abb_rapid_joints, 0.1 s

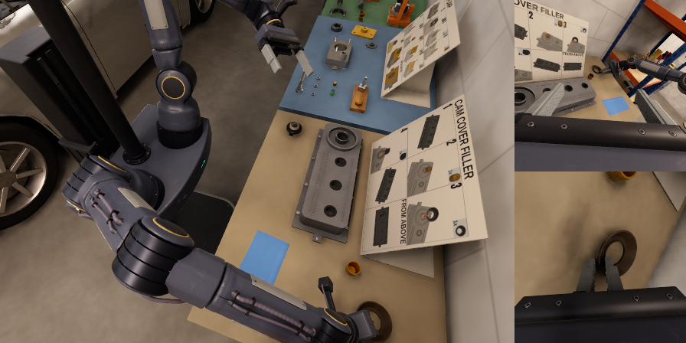R joints 14 59 4 54 2 40 38, 729 -278 24, 46 28 -84, 71 45 54, 14. L joints 19 -10 -1 119 65 56 97, 427 198 325, 65 -71 -29, -58 -70 42, 110. Torso joints 501. Base. Camera 524 -397 739, -17 53 -83, 95 31 0
T_ROB_R: MoveAbsJ [14.5,58.6,4.0,53.6,2.4,40.5,38.2], vmax, fine, tool0;
T_ROB_R: g_MoveTo 14.3;
T_ROB_L: MoveAbsJ [19.0,-10.2,-0.8,119.3,64.9,55.8,97.1], vmax, fine, tool0;
T_ROB_L: g_MoveTo 110.0;
Set_torso [500.9];
Set_base [0.0,0.0,0.0];

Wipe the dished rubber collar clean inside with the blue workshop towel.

T_ROB_R: MoveAbsJ [14.4,59.3,3.9,53.3,2.4,40.1,38.3], vmax, fine, tool0;
